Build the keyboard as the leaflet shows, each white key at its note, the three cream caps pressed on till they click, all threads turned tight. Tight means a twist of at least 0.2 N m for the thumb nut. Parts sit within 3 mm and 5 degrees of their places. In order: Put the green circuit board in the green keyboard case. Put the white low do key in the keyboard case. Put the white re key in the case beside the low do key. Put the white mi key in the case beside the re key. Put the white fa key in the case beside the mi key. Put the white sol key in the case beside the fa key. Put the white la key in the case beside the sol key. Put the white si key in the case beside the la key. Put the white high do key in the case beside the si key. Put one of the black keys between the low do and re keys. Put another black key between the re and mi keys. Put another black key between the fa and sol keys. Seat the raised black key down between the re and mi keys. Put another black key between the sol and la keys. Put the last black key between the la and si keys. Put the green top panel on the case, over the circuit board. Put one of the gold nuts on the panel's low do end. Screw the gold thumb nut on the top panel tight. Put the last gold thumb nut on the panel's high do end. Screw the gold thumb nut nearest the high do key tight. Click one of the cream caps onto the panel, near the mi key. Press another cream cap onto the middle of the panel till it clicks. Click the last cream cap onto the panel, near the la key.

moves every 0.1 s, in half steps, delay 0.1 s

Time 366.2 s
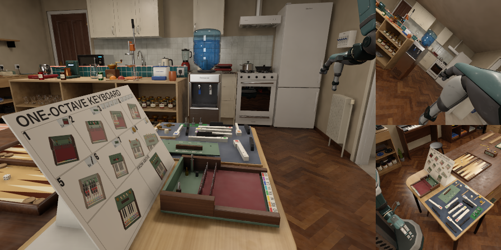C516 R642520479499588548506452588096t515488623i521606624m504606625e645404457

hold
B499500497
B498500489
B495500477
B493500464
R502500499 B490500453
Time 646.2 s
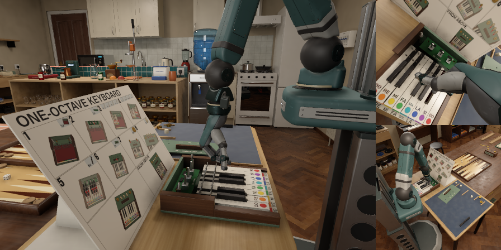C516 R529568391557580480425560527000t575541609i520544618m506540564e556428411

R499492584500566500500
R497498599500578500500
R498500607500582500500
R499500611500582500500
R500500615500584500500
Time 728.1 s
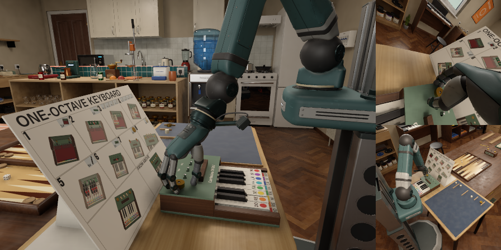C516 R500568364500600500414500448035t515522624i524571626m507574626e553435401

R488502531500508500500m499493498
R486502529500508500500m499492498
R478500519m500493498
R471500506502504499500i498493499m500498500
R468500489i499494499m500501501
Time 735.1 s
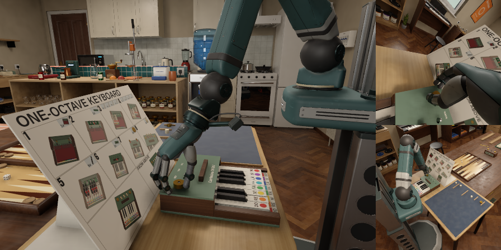C516 R495568363500600500414500450028t523528624i524571625m506571625e551436400

R505498509511480509500t489498500
R504500501516472512500
R505500496517470514500t501496501
R503500497514474513500t504496501
R502500499511480509500
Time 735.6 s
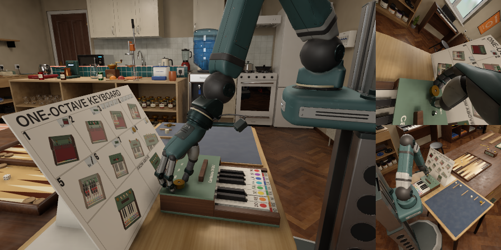C516 R496568366491599510424499435031t511525624i524571625m506571625e552436401

R502500499507488504500
hold
hold
hold
Rt500506500i500495500m500495500
hold
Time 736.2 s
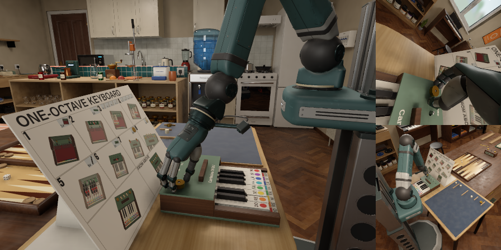C516 R497568366486598514430500428033t515523625i524571625m506571625e553435400

Rt500506500i500495500m500495500
Rt500505500i500495500m500495500
Rt500500499i500495500m500495500
Rt500499500i500494500m500499500
Rt501509498i500496499m500496498
Rt502523493i499491497m499491496
Rt504534486i498486494m499485493
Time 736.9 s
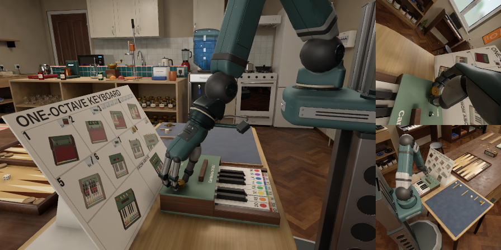C516 R496568365486598514430500428020t515529625i524564626m506564625e553435400

Rt504534485i497484494m499484493
Rm499483492
Ri497484494
Rt503530488i498485495m500484493
Rt503531487
Rt502530487
R498502501498504499500t501523491i498489496m500488495
R499502502494512493500
R497500503489520491500t501527489i497487495m499486494
R497500503486526487500t502530488i497485495m499485493
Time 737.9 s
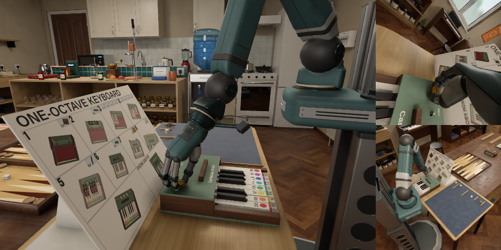C516 R497568365488598512428500431017t515531624i524563625m507564625e552436400

R497500503484528488500t503533485i497484494m499483492
R495502506484530488500t504533486
R495502506482530489500
R497500505483530490500
R497502505481530491500
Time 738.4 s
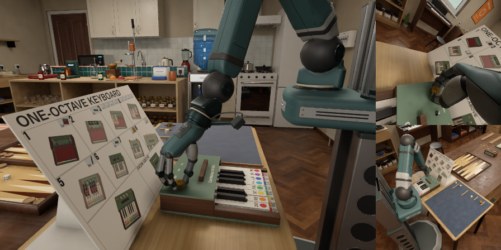C516 R496568365500600500413500451017t514531624i524562625m506563625e552436401

R497502505481530491500
R499502504481528493500
R499502504482524495500
R499502504486518496500
R499502502493510498500
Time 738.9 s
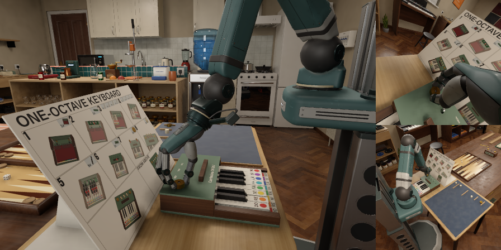C516 R496568366505598483404500473017t513531624i524562625m506563624e551436402

hold
Rt507533485m500485494
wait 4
Rt508533486i496484494
hold
hold
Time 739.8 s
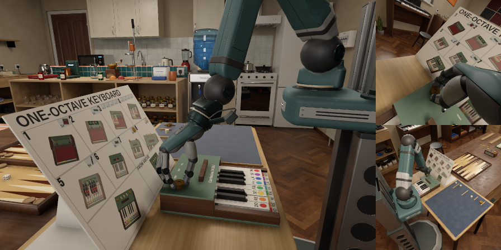C516 R496568366505598480403500477016t513531624i525562625m507563624e551436402

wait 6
Rt504518494i498491497m499492497
Rt500499500i500499500m500499500
Rt500498500i500502500m500502500
Rt500497500i500505500m501504500
Rt501490500i500511500m500511501
Rt501489500i499511500m500513501
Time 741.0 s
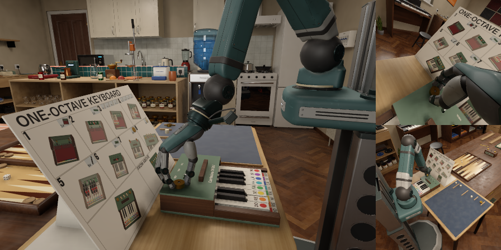C516 R496568366505598480403500477022t514528624i525565625m507565624e551436402

Rt501493500i499506500m499509501
Rt501498500i499501500m499506501
Rt500501500m499504500
Rt500501500
Rm500503501
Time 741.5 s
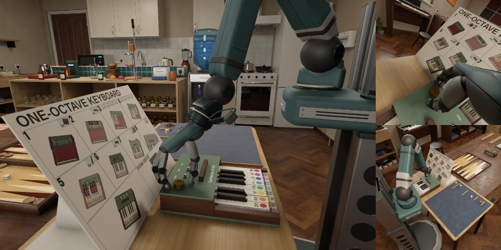C516 R496568366505598480403500477041t515519624i524574625m506576625e551436402

hold
Rm500501501
hold
Rm501500501
R502502499502496501500
R501502498507488502500
R501502496514480504500
R501500496518474505500m500500501
R503500495519472507500
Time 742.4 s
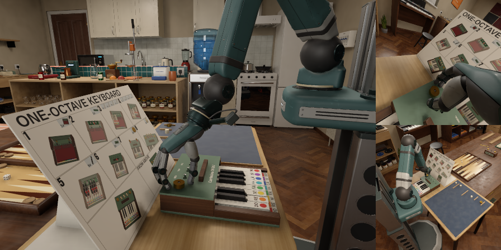C516 R496568366504599485405499470040t515519624i524574625m507576625e551436402

R502500493519470507500
R503500495519470509500
R501500496518470511500
R503500497518470511500m500498499
R503500497518470511500
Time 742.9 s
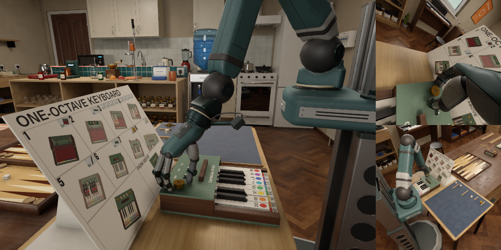C516 R496568366497600503416499446041t515519624i524574625m507576626e552436401

R503500497516472512500
R503500497512476511500
R502502499509484508500
R502502499
hold
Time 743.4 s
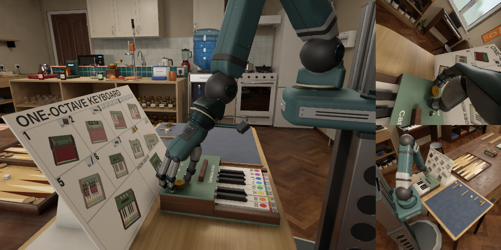C516 R496568366486598514430500429040t515519624i524574625m507574625e552436400

R500502500
hold
Rt500505500i500495500m500495500
hold
Ri500495500m500495500
Rt500504500i500495500m500495500
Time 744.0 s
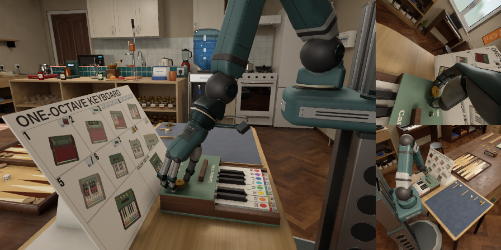C516 R496568365485598514431500428032t515523624i524570625m507570625e552436400

Rt500504500i500495500m500495500
Rt500504500i500494500m500495500
Rt500504500i500494500m500495500
Rt500504500i500494500m500495500
Rt500501500i500498500m500499500
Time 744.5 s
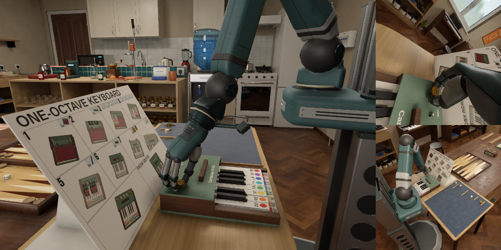C516 R496568365485598514431499428021t515528625i524564626m507563626e553436400

Rt501513496i499493497m499494497
Rt502525491i498487495m499488494
Rt504534485i497482493m499483491
Rt504532486m499484492
Rt504532486i497482493
hold
Rt505532486
hold
R499500502499504496500
R497500503494512493500
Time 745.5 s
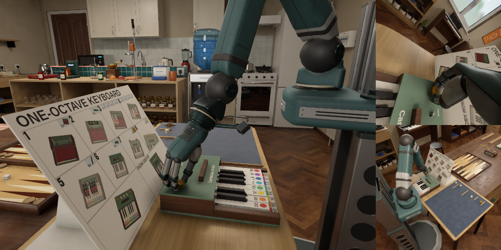C516 R497568365486598514430500428017t514531624i523563625m506562625e552436400

R497500505489520491500
R497500505486526487500
R495500506484530488500
R495500506484530488500
R497500505482530489500
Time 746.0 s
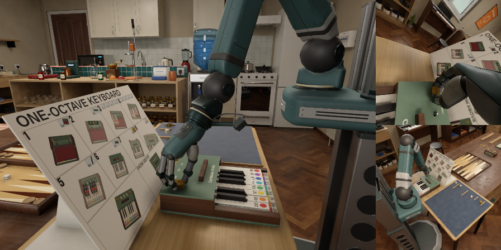C516 R496568365497600504417500444016t513531624i523563625m506562625e552436401

R497500505483530490500
R497500505481530491500
R498502507481530491500
R498502507481528493500t509532486m500484493
R499502504484524494500
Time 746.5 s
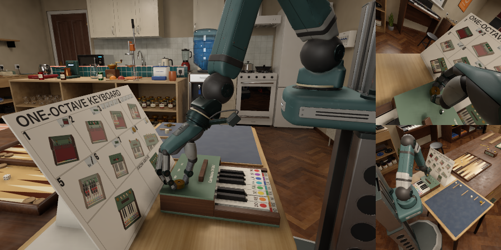C516 R496568366504599488405500468016t511531624i523562625m506562624e551436402

R499502504489518497500
hold
Rt511532486
hold
hold
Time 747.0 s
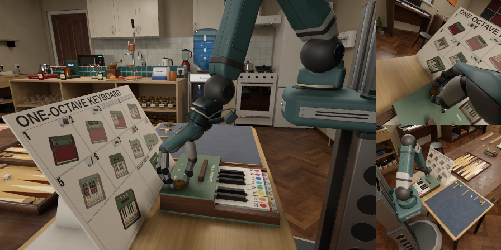C516 R496568366505598480403500477016t511531624i523562625m507562624e551436402

hold
hold
Rt512533485
hold
hold
hold
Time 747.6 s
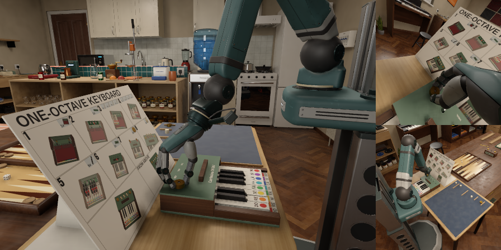C516 R496568366505598481403500477016t513531624i523562625m507562624e551436402

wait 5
Rt507518494i499491497m499492497
Rt500499500i500499500m500499500
Rt500498500i500502500m500502500
Rt500496500i499504500m500504500
Rt501490500i500511500m500511500
R500500500500500500500t503490500i500512500m500512500
Rt502494500i500506500m500512501
Rt502499500i500501500m499508501
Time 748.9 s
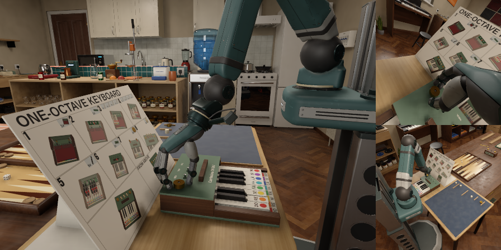C516 R496568366505598481403500477036t513521624i524573625m507571624e551436402

Rm499505501
hold
hold
R502502499504494501500m500501501
R501502498509486504500m500500501
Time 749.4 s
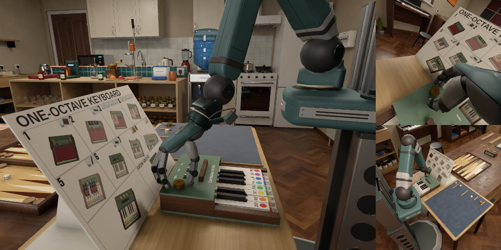C516 R496568366505598481403500477041t515520624i524574625m506578625e551436402

R501500496516478506500
R501500496519472507500m500499501
R501500496521470507500
R503500495519470509500m501498500
R503500495517470510500
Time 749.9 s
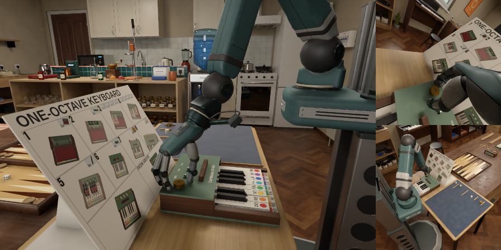C516 R496568366502600497410500456041t515520624i524574625m506577626e551436402

R503500495518470511500m500498499
R503500495518470513500
R503500497517470514500
R504500499513474511500m500499500
R502500499510480507500
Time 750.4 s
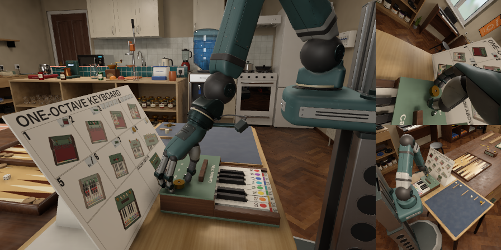C516 R496568366489599511426499433040t515520624i524574625m506574625e552436401

R502502499507490504500
R500502500502496501500
hold
hold
Rt500504500i501495500m500495500
hold
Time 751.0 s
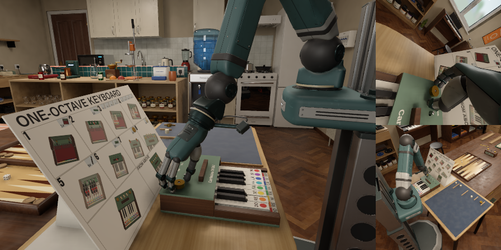C516 R496568366485598514430500428039t515520624i523574625m506574625e552436400

Ri500495500m500495500
Rt500503500i500495500m500495500
Rt500503500i500495500m500495500
Rt500503500i500495500m500495500
Rt500503500i500494500m500495500
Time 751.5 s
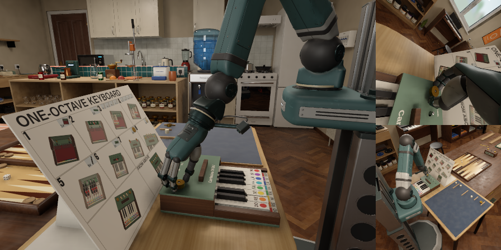C516 R496568365485598514430500428026t515525624i524567626m506565625e552436400

Rt500503500i500494500m501500500
Rt500504501i500494500m500501500
Rt500499500i500498499m500498499
Rt501512496i499492497m499492497
Rt502524491i497486495m499486495
Rt503533486i497482493m499483492
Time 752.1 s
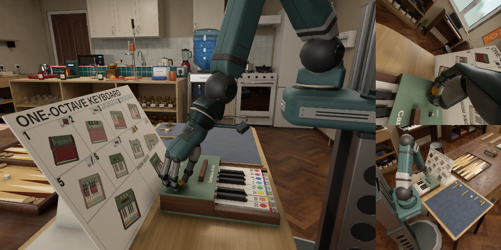C516 R496568365485598514430500428019t516529624i524563625m506563625e552436400

Rt503531487
Rt503531487i497482493
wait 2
R501502502496508495500
R501502502491516492500
R499502502488524489500
R499500504486528487500
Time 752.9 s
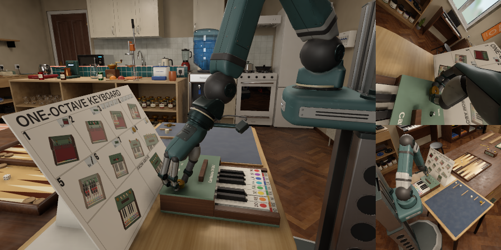C516 R496568365489599512426500432016t515530623i525562625m506562625e552436400

R497500505484530488500
R497500505482530489500
R499500504482530489500
R499500504483530490500
R498500507481530491500t510530487m499484493
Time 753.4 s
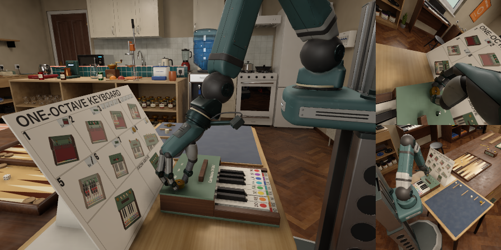C516 R496568365501600498412500453015t511531623i525561625m506562624e552436401

R498500507481530493500
R498500507482526495500
R498500507484522496500
R499500504491514496500t513529488i495482493
hold
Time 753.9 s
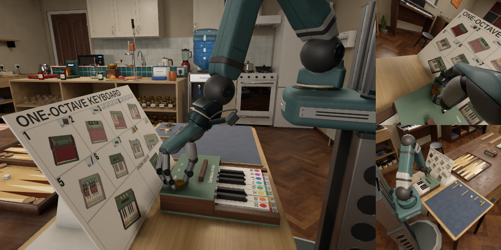C516 R496568365504598482403500475015t509532623i526561625m505562624e551436402

hold
Rt514530487i495481492
hold
hold
hold
Rt514530487
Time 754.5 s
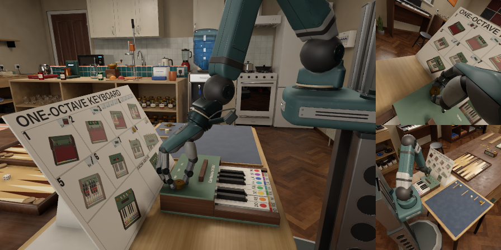C516 R496568366505598480403500477015t511531623i523562626m505561624e551436402

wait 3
Rt515531487
hold
hold
R500500500500500500500
hold
hold
Rt516531486i497479491
Rt510520494i498487496m500491497
Rt502503499i499498499m500498499
Rt499498500i499502500m500502500
Rt500497500i499504500m500503500
Rt501493500i500508500m500507500
Rt503489500i500511499m501512500
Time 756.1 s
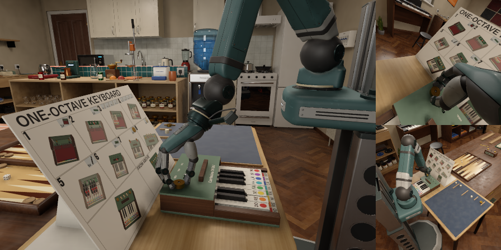C516 R496568366505598481403500477022t511528623i523565626m505564625e551436402

R500500500t503492501i501508500m501513501
Rt503497501i500503500m501511501
Rm501507500
Ri500499500
Rm501502500
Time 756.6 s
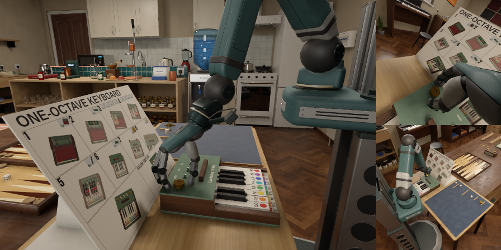C516 R496568366505598480403500477042t515520624i523574626m507579625e551436402

Rm500500501
Rm500499501
R500500500502498499500m500498501
R500502500507492502500m500497501
R501502498512484505500m500496500
R503502497516476506500
R503502495519472507500m499497500
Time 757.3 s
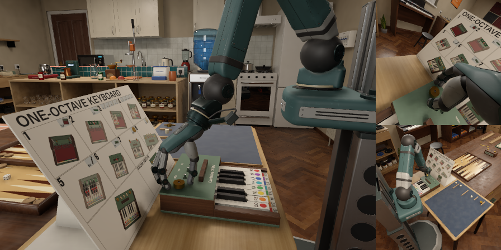C516 R496568366504599485404499471041t515520624i524574626m507577626e551436402

R501500496519470507500m499497500
R501500496519470509500
R501500496518470511500m500499500
R503500497518470511500
R503500497518470511500
